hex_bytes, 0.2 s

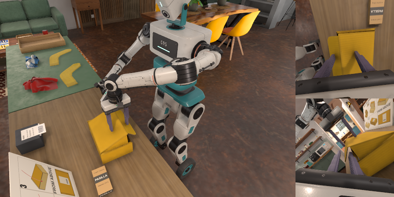R -171 702 805, 48 1 -88, -57 76 -30, 30. L -144 691 663, 0 100 0, -85 0 -53, 74. Base. Camera 818, 0 62 79, 100 0 0

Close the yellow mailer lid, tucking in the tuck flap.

800800800800800800F738008008008008008006C5800800800
